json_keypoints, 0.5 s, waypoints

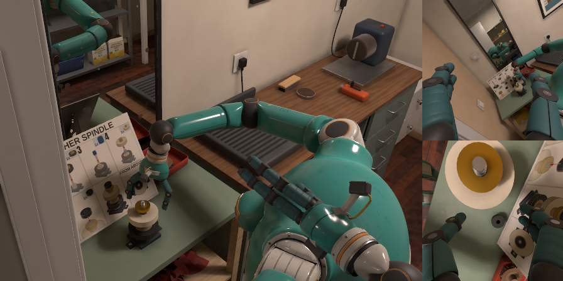R 514 -52 101, 8 22 -97, 98 17 12, 95, tips 0 -57 145, 12 56 147, -12 55 146. L 51 248 616, 86 -51 -1, -41 -68 -61, 126, tips 0 75 145, 12 -74 147, -12 -74 147. Base. Camera -81 789 1085, 34 -73 -59, -88 -46 6
{"right": {"points": [503.6, -78.2, 217.3, 457.3, -62.1, 93.5, 569.9, -42.5, 107.5], "thumb": [0.0, -56.8, 145.5], "index": [11.5, 55.6, 146.6], "middle": [-11.5, 55.2, 146.4]}, "left": {"points": [-52.1, 308.7, 616.7, 21.6, 198.2, 571.1, 81.0, 297.7, 660.0], "thumb": [0.0, 75.1, 145.5], "index": [11.5, -74.1, 146.5], "middle": [-11.5, -74.1, 146.5]}, "base": [0.0, 0.0, 0.000]}

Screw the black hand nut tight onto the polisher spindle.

{"right": {"points": [540.5, -98.4, 189.9, 501.5, -128.0, 65.9, 580.8, -43.8, 75.2], "thumb": [0.0, -56.8, 145.4], "index": [11.5, 56.4, 146.4], "middle": [-11.5, 56.0, 146.3]}, "left": {"points": [-52.2, 309.0, 616.7, 21.5, 198.4, 571.1, 81.0, 297.9, 660.0]}, "base": [-0.2, 0.1, 0.000]}
